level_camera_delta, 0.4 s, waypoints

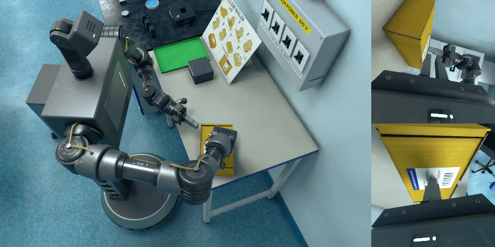R 82 1147 553, -7 94 34, -98 0 -20, 0. L -13 1128 666, 78 10 -61, 8 -99 -6, 12. Base. Camera 2121, -5 86 51, 100 5 0

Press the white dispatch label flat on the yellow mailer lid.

R466492501499500500501 L499499499500500500500 B500500500
